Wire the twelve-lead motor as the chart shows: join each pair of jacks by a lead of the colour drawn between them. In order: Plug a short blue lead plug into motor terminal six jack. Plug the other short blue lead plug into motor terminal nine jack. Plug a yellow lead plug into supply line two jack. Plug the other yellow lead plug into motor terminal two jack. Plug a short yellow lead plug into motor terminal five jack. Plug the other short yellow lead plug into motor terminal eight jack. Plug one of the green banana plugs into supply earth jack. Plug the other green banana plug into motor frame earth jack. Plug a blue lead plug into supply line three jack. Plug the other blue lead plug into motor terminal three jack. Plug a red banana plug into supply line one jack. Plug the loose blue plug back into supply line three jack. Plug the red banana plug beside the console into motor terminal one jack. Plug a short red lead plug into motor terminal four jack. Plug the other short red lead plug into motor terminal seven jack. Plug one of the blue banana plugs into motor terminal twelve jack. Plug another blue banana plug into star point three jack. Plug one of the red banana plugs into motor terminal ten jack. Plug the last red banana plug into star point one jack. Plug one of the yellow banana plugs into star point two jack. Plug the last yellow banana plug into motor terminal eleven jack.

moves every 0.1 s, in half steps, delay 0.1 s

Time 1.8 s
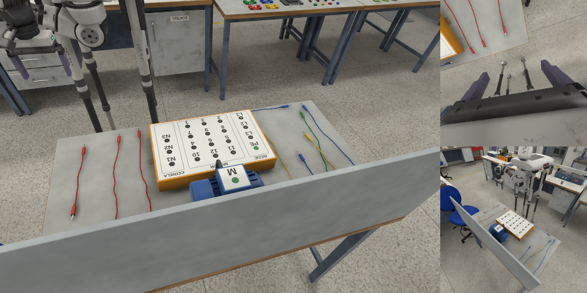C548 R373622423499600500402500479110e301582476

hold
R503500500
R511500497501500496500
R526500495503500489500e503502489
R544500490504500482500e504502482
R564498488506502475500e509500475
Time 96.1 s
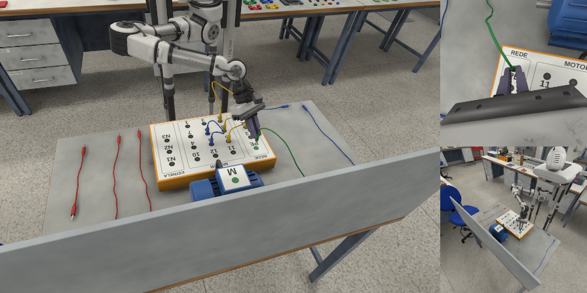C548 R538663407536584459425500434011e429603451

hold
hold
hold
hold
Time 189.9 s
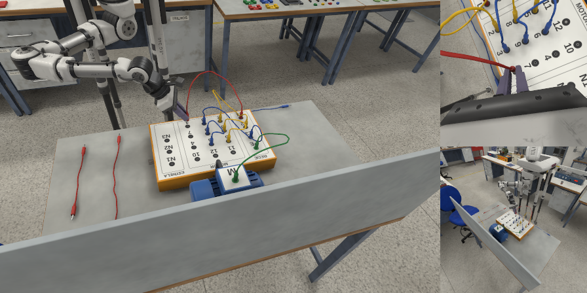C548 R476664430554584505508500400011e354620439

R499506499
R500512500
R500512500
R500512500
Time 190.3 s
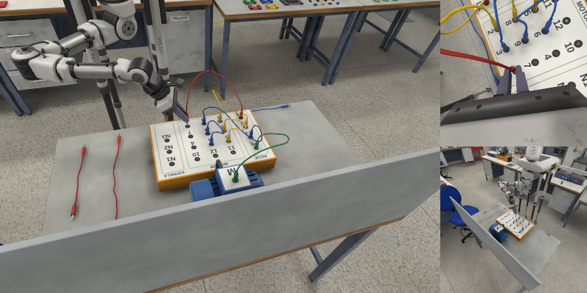C548 R476665430554584505508500400011e354620439

R500512500
R500512500
R500512500
R500512500
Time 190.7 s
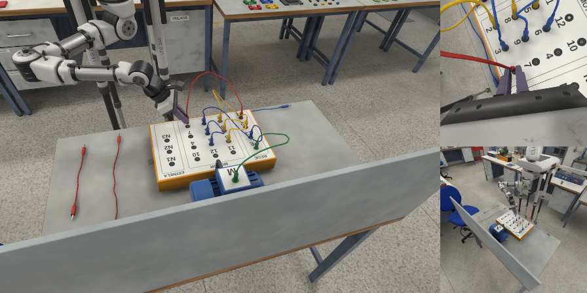C548 R476668430554584505508500400011e354622439

R501514499
R500514500
R500518500
R500516500
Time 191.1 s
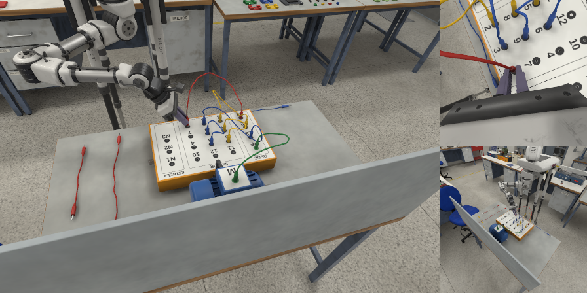C548 R476670430554584505508500400011e354623439

R501516499
R501520499
R501524499
R501524499e501500499
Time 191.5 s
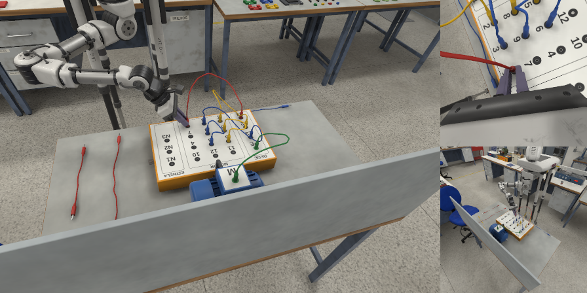C548 R476671430555583505508500400011e353625440

R500524500
R500528500
R501502499500500500500
R501502499501500504500
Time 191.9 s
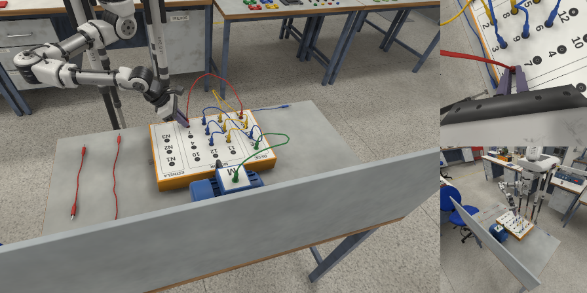C548 R476672430556583504508500400011e353625440

hold
hold
hold
hold
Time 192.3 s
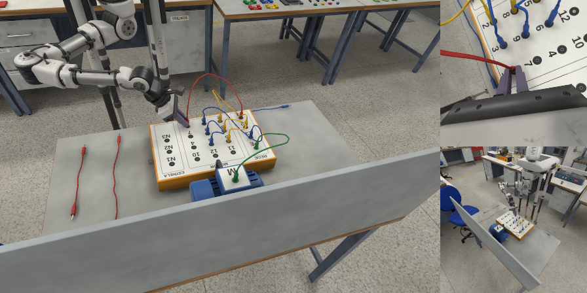C548 R476672430555583505508500400011e353624440

hold
hold
hold
R500500500
R500500500500500503519
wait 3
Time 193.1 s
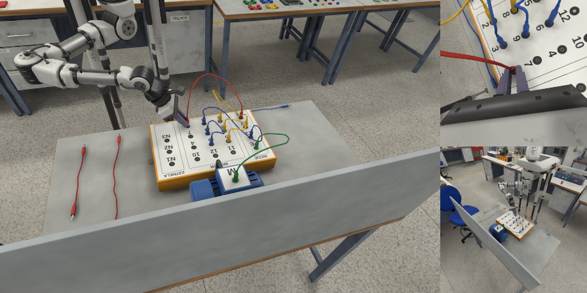C548 R476672430554584505508500400019e354624439

hold
hold
R497496500
R489474500
R479448498e483476511
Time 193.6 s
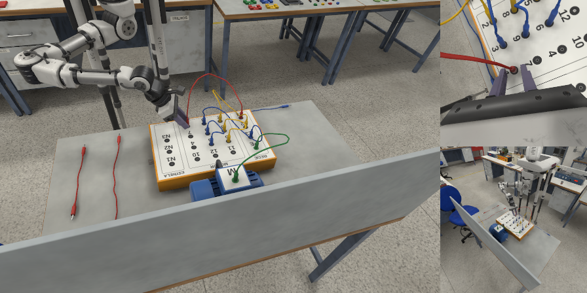C548 R476672430554584505508500400030e354623439

R467416498e472458517
R458396497501502501500
R441394491500510511500e470428527
R427406485500520520500e473410532
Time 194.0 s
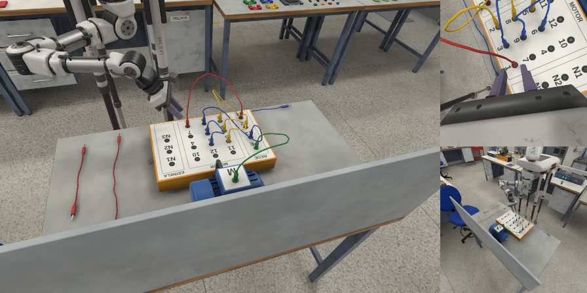C548 R470657430554584505508501400030e349617443

R414434478501528530500e476408535
R408462472504534535500e483418534
R408486469505538540500e493422530
R411498469508540543500e503426523
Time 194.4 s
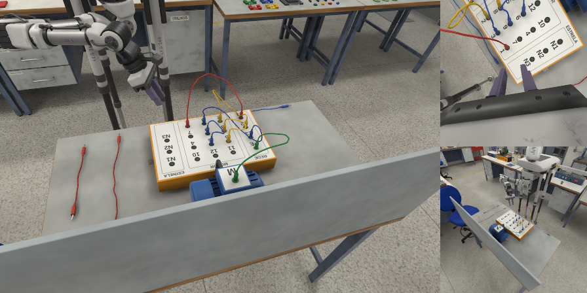C548 R454642425538593497490501401030e344599449

R415508471512540541500e514434514
R421514471514540540500e520460500
R424520474517540540500e520490486
R428524475521540538500e524494482
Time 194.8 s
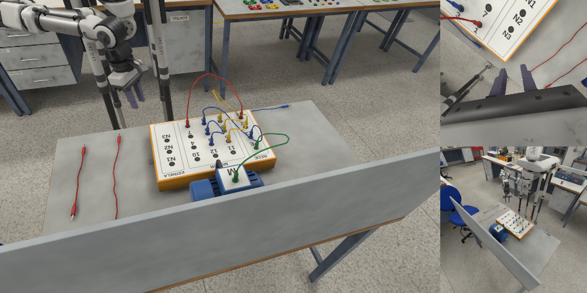C548 R437643419509599497462500407030e345587452

R429528477524542536500
R431530478524542536500
R431534478528540534500
R432538477531540531500
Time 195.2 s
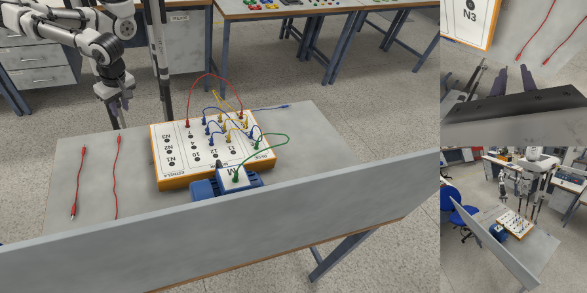C548 R422648415485598512437500422030e350586449

R432542477531540529500e527508476
R429544477532540527500e526508478
R429546477534540523500e520526475
R425550475537540520500e516542473
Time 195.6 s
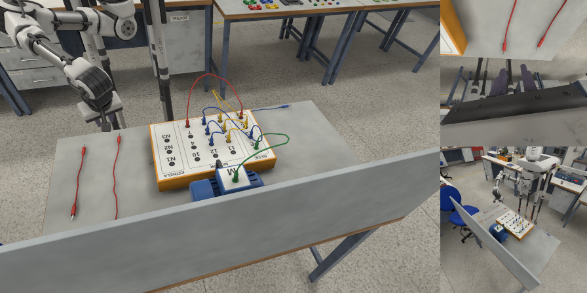C548 R408656410473588539418500443030e355588444

R422560475535538516500e516548473
R421564477534534514500e524540473
R429570482527528510500e520546475
R442570487521520507500
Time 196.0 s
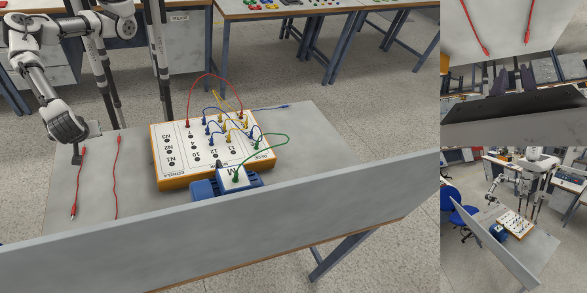C548 R393667405477572566406500467030e359596439

R463564494513512504500
R480550500506506503500
R494528503
hold
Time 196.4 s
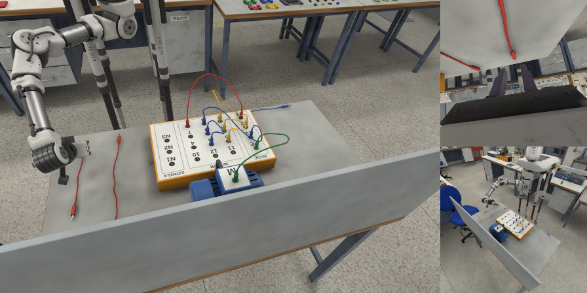C548 R385679403482563575403500477030e361607436

R500502500
hold
hold
R496514504499500499494
R491530511499498499500
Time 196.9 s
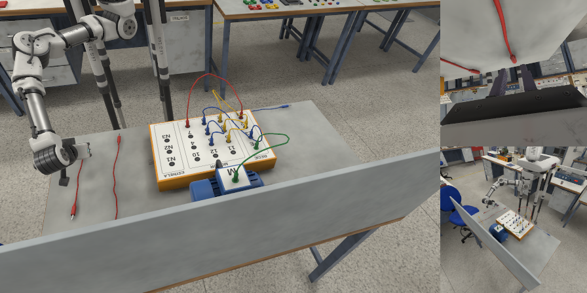C548 R384680404482564575403499477030e360608436

R491538514e493514501
R494532511e497510500
R497518506
hold
